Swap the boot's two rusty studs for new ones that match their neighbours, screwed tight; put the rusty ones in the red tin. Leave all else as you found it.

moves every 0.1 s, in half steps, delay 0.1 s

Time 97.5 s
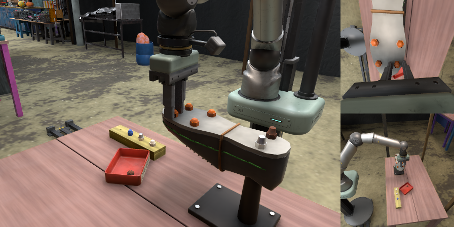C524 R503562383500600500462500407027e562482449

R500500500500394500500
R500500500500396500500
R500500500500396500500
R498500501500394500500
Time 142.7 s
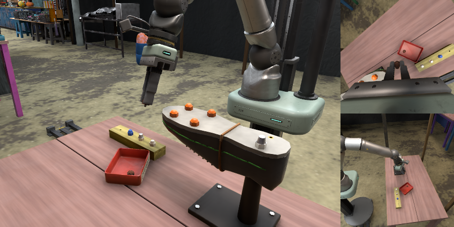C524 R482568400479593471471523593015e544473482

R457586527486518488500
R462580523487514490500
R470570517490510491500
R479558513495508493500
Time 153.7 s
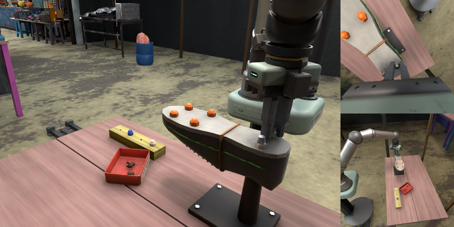C524 R548561360500600500600500498015e572482445

R498502501499610498500
R498502501499610498500
R498502501500608500500
R498502501500608500500
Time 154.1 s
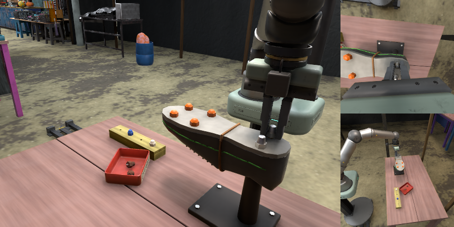C524 R547561360500600500566500425015e577482443

R498500501499610498500
R500500500499610498500
R500500500499610498500
R500498500500610500500
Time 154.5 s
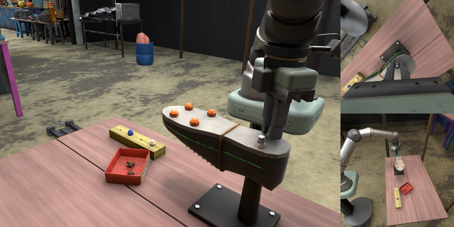C524 R547561360500600500488500401015e581483442

R500498500500610500500
R500498500499610498500
R500496500500608500500
R500496500500608500500e529508487
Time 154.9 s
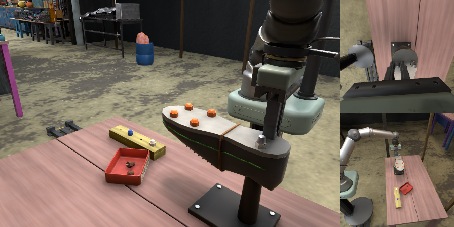C524 R547561360500600500418500442015e586484440

R500496500500610500500
R500494500500610500500
R500494500500602500500
R500494500500564500500
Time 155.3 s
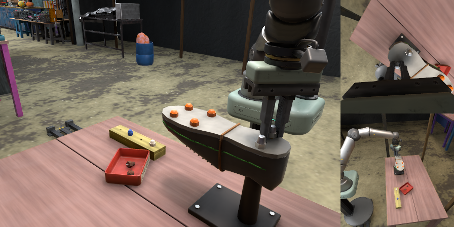C524 R548561360500600500402500520015e592486438

hold
hold
hold
R499494498500500500512
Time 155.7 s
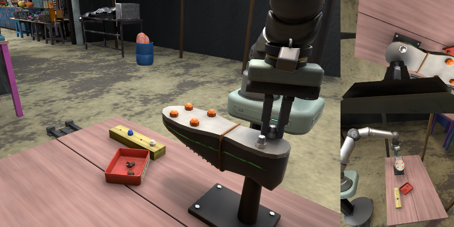C524 R548561360500600500404500529015e593486437

hold
hold
hold
R501502502500474500500
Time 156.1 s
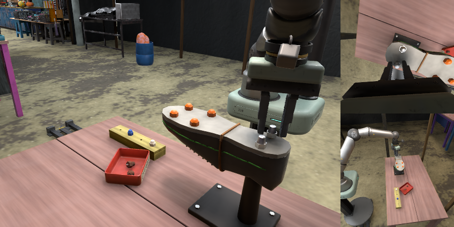C524 R548560360500600500404500530027e592486437

R500502500500430500500
R500502500500400500500
R500502500500392500500
R500500500500390500500
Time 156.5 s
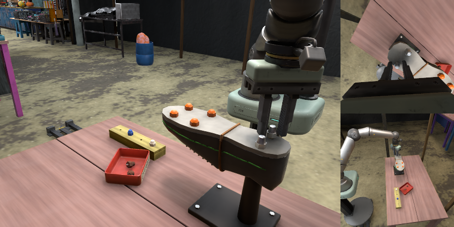C524 R548561360500600500403500474027e588484439

R499500498500390500500
R500500500500392500500
R500500500500392500500
R500500500500390500500
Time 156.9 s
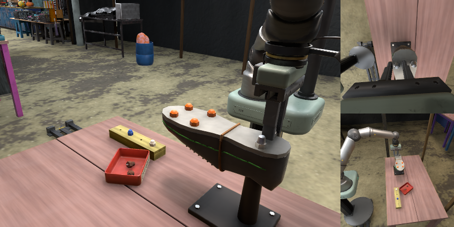C524 R548561360500600500454500411027e583483441

R500500500500390500500
R500500500500390500500
R500500500500390500500
R500500500500390500500
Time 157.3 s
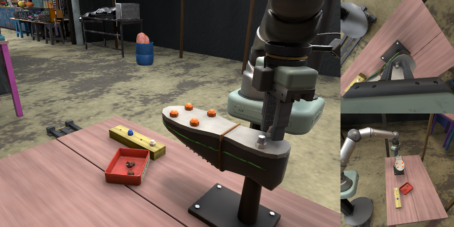C524 R547561360500600500536500407027e578482443

R500500500500392500500
R500500500500392500500
R500500500500390500500
R500500500500390500500
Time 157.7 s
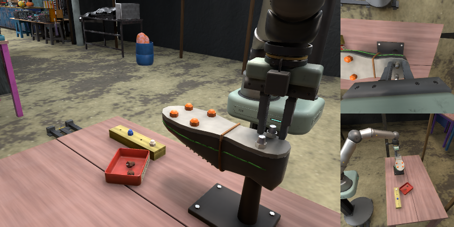C524 R548561360500600500593500464027e573482445

R500500500500390500500
R500500500498390501500
R500500500498390501500
R500500500500392500500
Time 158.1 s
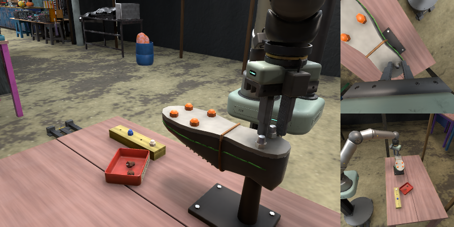C524 R547561360500600499589500545027e568482446

R500502500501392502500
R500500500501390502500e484502504
R500500500500390500500
R500500500500392500500
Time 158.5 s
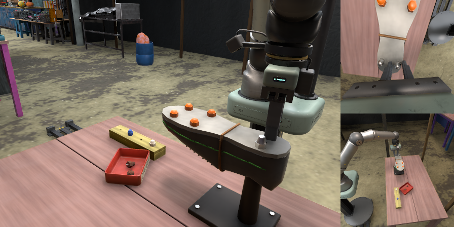C524 R548561360500600500526500597027e563483447

R498500501500390500500
R500500500500390500500
R500500500500392500500
R500500500500390500500
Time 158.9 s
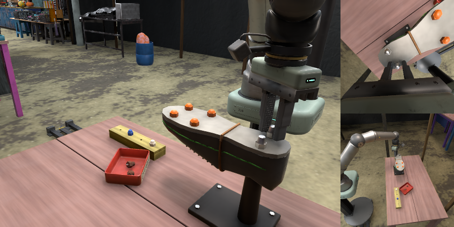C524 R547561360500600500446500584027e558484448

R500500500500390500500
R500500500500416500500
R500500500500460500500
R500500500
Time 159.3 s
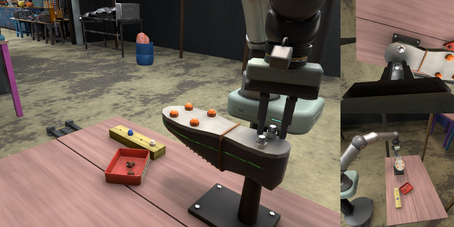C524 R547561360500600500404500529027e554486449

hold
hold
R500500500500500500473
hold
hold
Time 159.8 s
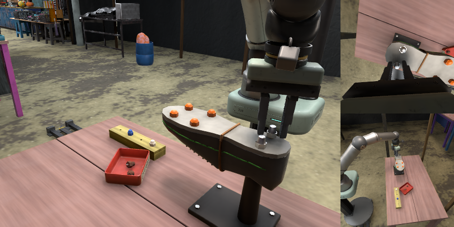C524 R548561360500600500404500529015e554486449

hold
R500500500500526500500
R500500500500570500500
R500500500500600500500
